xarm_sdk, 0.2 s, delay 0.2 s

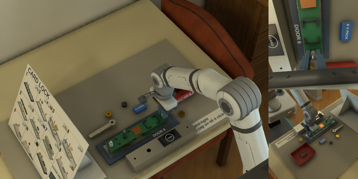R 560 94 851, -1 -1 -100, 99 12 -1, 14. Camera -289 591 2261, 56 -25 -79, -45 -89 -3
arm.set_servo_cartesian([560.2, 93.6, 851.3, -179.5, 0.2, 96.8])
arm.set_gripper_position(108)

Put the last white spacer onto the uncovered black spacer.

arm.set_servo_cartesian([560.3, 93.6, 850.5, -179.7, 0.2, 96.8])
arm.set_gripper_position(248)
